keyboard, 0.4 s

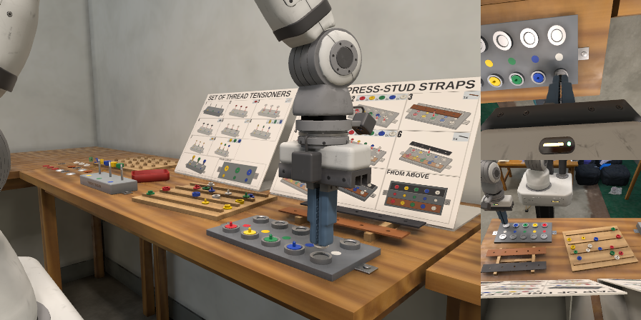R 105 167 484, 0 100 0, 68 0 -73, 3. Camera 212, 0 13 99, 100 2 0

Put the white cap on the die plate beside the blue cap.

> f12 x3
